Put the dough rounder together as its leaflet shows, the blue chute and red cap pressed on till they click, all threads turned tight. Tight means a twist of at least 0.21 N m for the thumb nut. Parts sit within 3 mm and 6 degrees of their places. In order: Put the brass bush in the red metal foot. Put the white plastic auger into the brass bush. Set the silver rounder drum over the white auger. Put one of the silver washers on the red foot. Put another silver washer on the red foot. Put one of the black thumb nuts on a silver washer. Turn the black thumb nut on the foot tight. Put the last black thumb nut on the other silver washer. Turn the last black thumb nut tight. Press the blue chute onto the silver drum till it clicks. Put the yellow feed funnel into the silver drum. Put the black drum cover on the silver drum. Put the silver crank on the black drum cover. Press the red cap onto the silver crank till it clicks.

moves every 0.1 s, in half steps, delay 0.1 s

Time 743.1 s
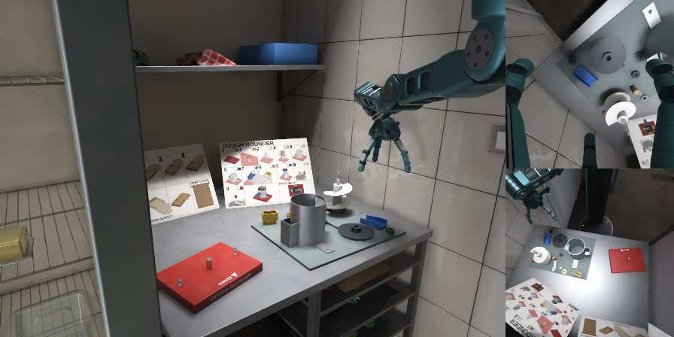C516 R605580529500600500419500559148t500416653i573542653m427542653e594515473

hold
R492504502502502501500t500506500i495497500m505497500
R479508505505506503500t500512500i490494500m510494500
R456516511512514508500t500511500i490494500m510494500
R433526517518524512500t500509500i491495500m509495500
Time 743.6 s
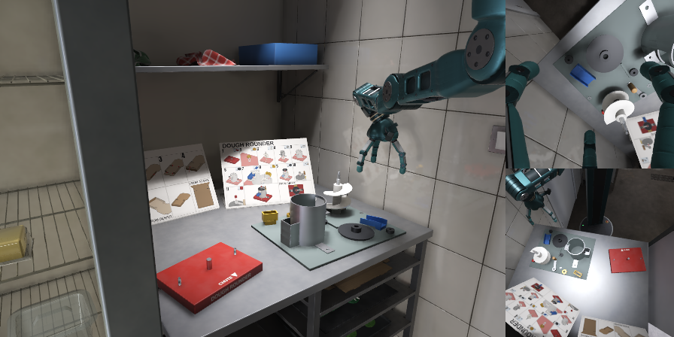C516 R600582530497600504422495563130t500427653i563537653m437537653e592516473

R410534519523536516500t500506500i491495500m509495500
R390538520524550518500t500505500i491495500m509495500
R385536514520560521500t500505500i491495500m509495500
R388528504515568520500t500507500i491495500m509495500
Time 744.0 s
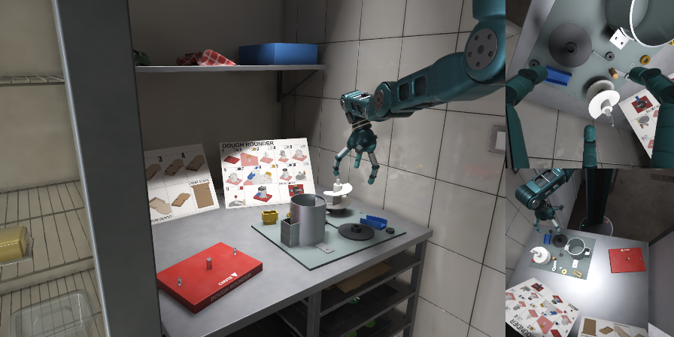C516 R578589534490597523450475583108t500434653i553531653m447531653e585520471

R395524492509570518500t500508500i490494500m510494500
R399516482500570517500t500508500i490494500m510494500
R399512471494570515500t500508500i490494500m510494500
R399508461488568514500t500508500i490494500m510494500
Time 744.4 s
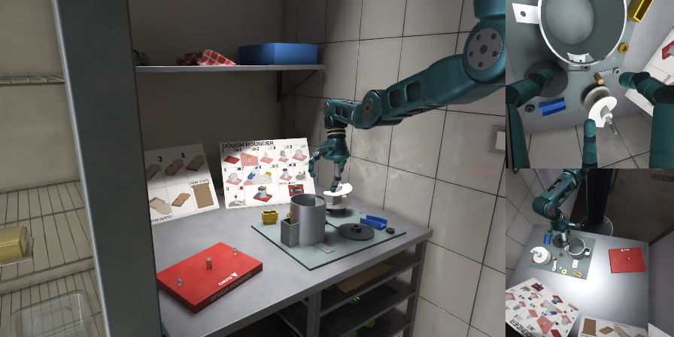C516 R556593531493595530501470595084t500444653i541524653m459524653e577525467

R395510448483566510500t500508500i489494500m511494500
R392508439480566508500t500510500i495497500m505497500
R392510432479564505500t500512500i496497500m504497500
R391510429481560504500t500512500
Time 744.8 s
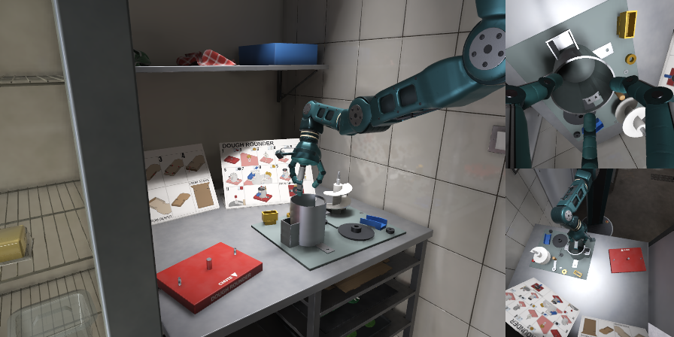C516 R533595518500598518548484587062t500457653i532519653m468519653e567529462

R393510426483556500500t500504499i492495498m509495498
R393508426484556499500t500513495i480489492m520489492
R393510423487554498500t500505499i496498499m504498499
R393508423491554499500t500500501i507504502m493504502
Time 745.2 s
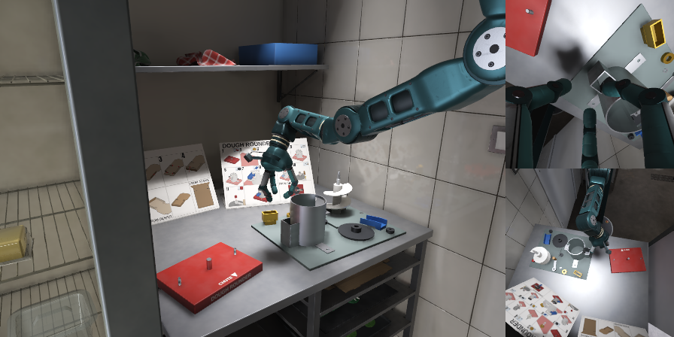C516 R510597501506600506579492561033t500469650i519511649m481511649e556533454

R394510421494554498500
R394510421496554499500
R397510421499554502500
R398508419501554506500
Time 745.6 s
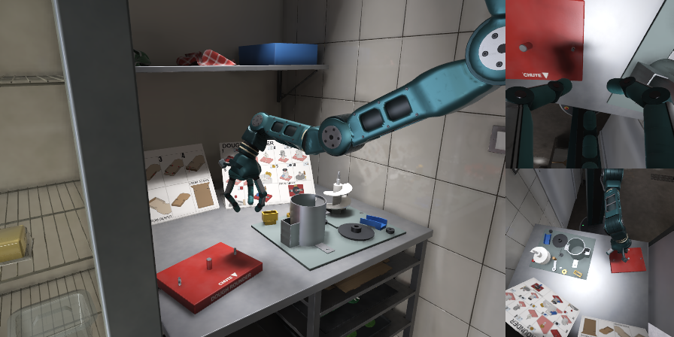C516 R487599484508600500596493526052t500465652i530517652m470517652e546538442

R411506428502546508500
R428506439503536509500
R447504457502526508500
R466502472500516507500
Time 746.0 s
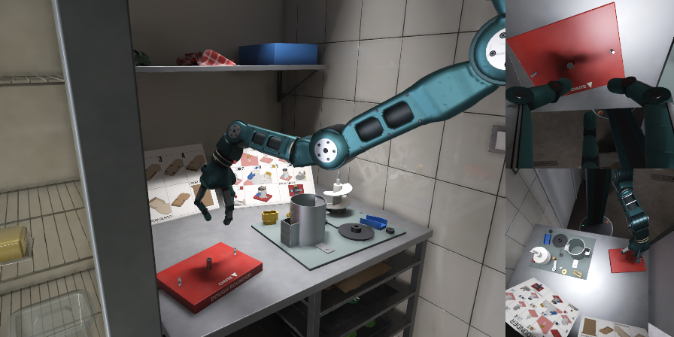C516 R470601471502600500600498498053t500465652i530517652m470517652e540542432

R483500486501508506500
hold
hold
hold
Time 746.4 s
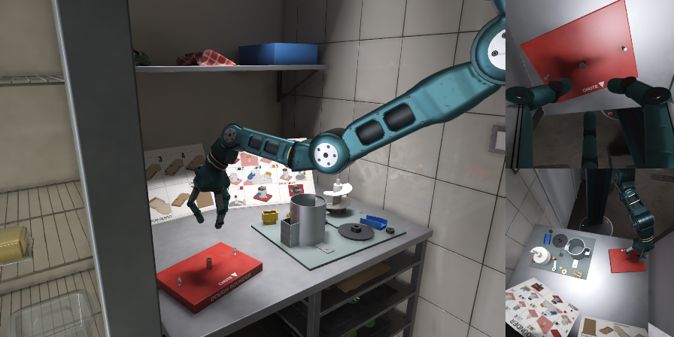C516 R468601469500600500600500494053t500465652i530517652m470517652e540543430

R500500500 B501500497
B505500487
B510500474
R499502504 B515499461
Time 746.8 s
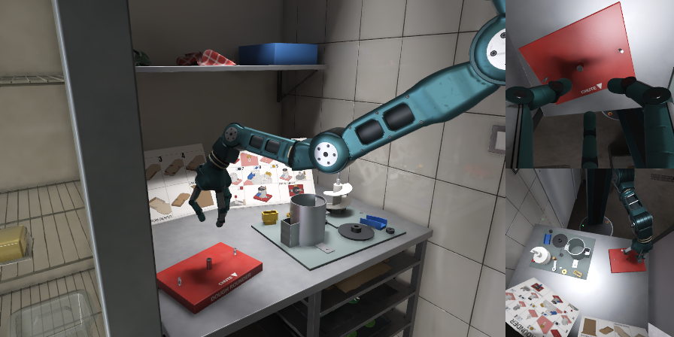C516 R470600475500600501600500491053t500465652i530517652m470517652e540543434

R500504507498502499500 B519499450
B522499441
R500500504 B525498434
B527498427
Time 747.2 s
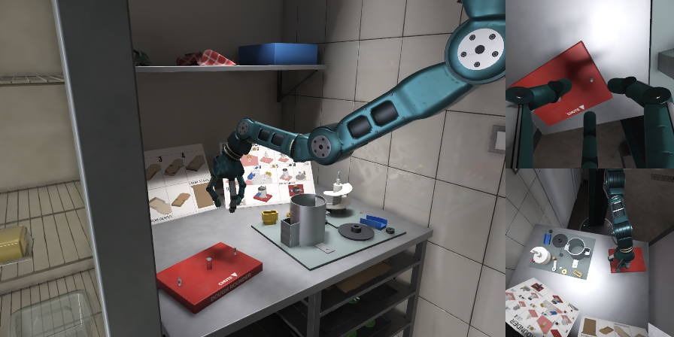C516 R479601500500600500597500476053t500465652i530517652m470517652e542542447

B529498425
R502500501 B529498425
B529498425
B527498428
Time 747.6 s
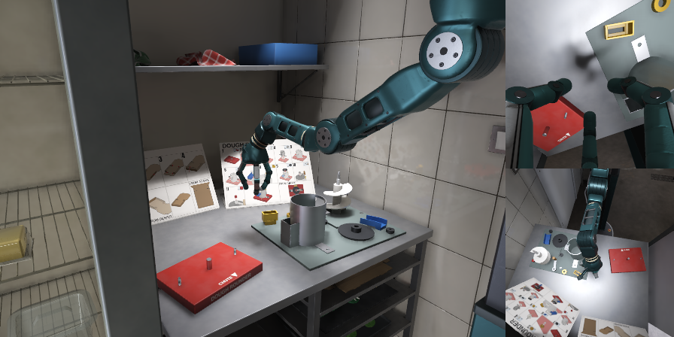C516 R504601540500600500588500452053t500465652i530517652m470517652e553542475

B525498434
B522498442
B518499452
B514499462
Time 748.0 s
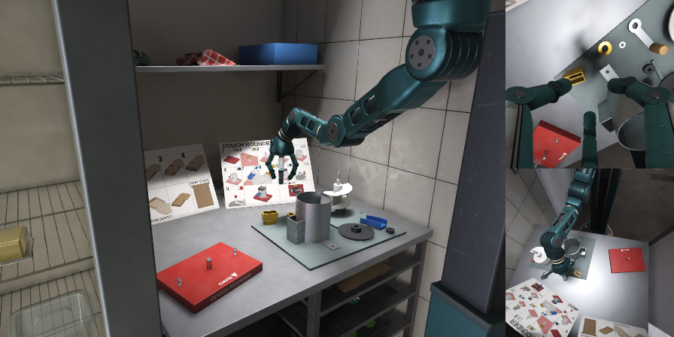C516 R528601564500600499578500437053t500465652i530517652m470517652e564542490

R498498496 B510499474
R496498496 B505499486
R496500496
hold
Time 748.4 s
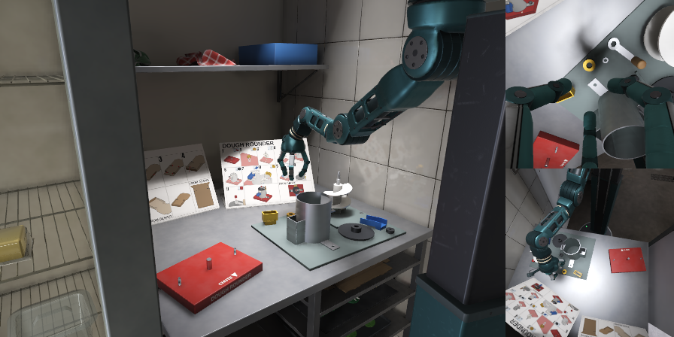C516 R535601569500600500574500433053t500465652i530517652m470517652e567542494

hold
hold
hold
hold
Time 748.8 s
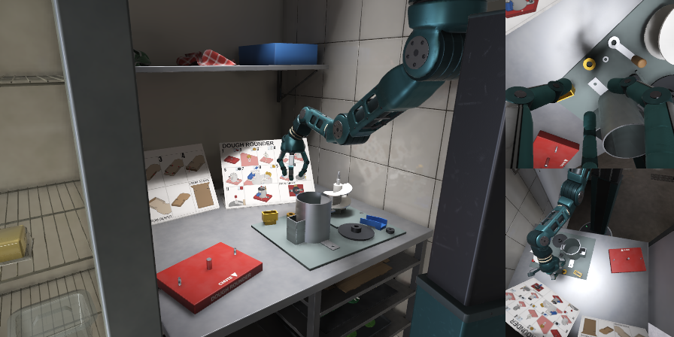C516 R535601569500600500574500433053t500465652i530517652m470517652e567542494

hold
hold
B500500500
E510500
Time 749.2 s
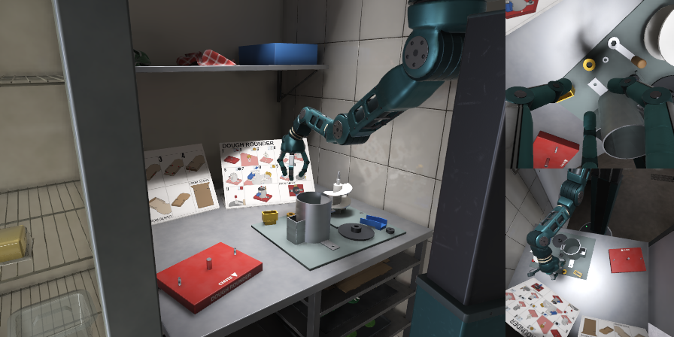C516 R535601569500600500574500433053t500465652i530517652m470517652e567542494

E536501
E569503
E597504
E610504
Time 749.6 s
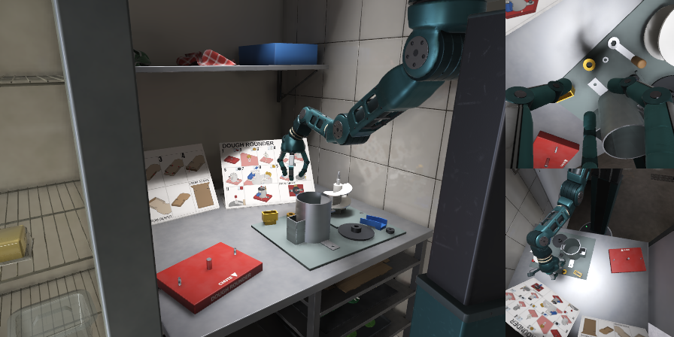C516 R535601569500600500574500433053t500465652i530517652m470517652e567542494

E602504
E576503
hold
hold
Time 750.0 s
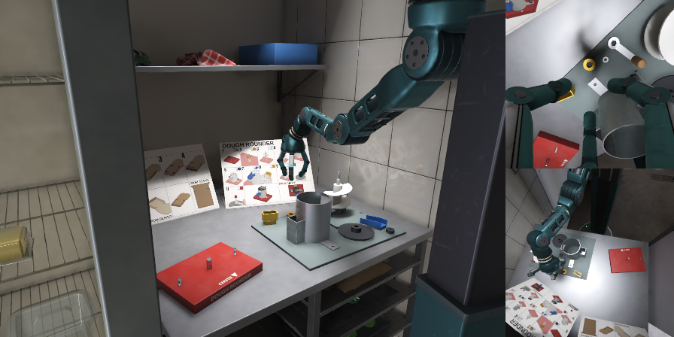C516 R535601569500600500574500433053t500465652i530517652m470517652e567542494

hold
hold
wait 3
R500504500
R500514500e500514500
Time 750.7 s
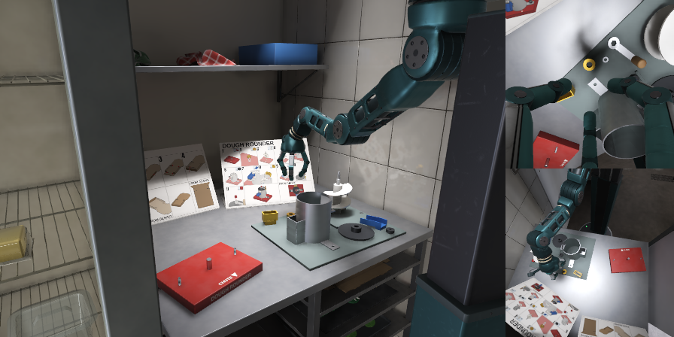C516 R535601569500600500574500433053t500465652i530517652m470517652e567542494

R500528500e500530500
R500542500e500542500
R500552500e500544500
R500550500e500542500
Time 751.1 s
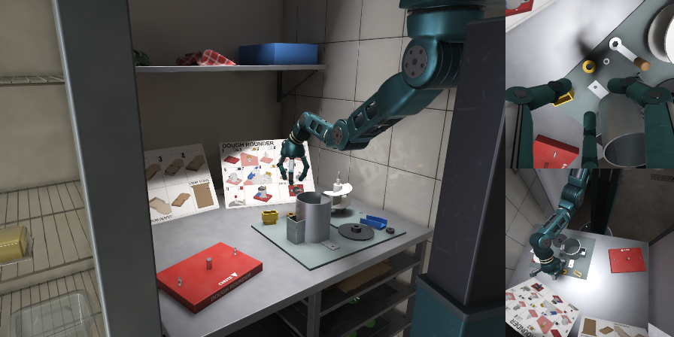C516 R535608569500600500574500433053t500465652i530517652m470517652e567550494

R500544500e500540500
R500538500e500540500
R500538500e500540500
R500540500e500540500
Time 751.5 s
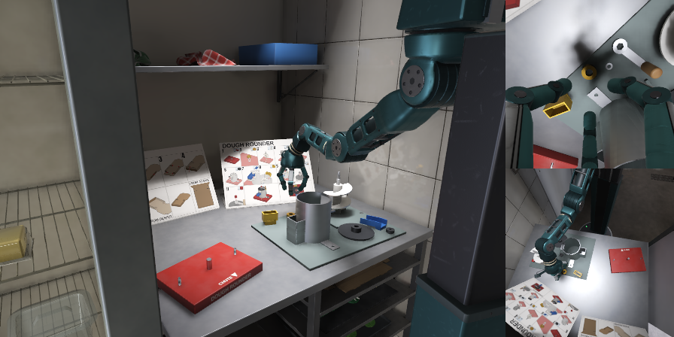C516 R535618569500600500574500433053t500465652i530517652m470517652e567559494

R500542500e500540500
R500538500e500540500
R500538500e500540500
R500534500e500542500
